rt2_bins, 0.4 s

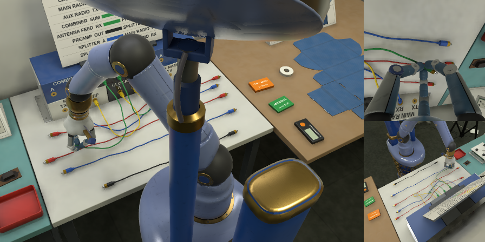R 452 254 64, 8 17 -98, 39 90 19, 5, tips 0 -9 144, 10 3 145, -10 4 145. Base. Camera -390 350 1024, 59 -34 -73, -49 -87 2

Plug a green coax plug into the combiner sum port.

0 151 102 147 122 130 70 255 128 128 128 128 128 128 128 128 128 128 128 128
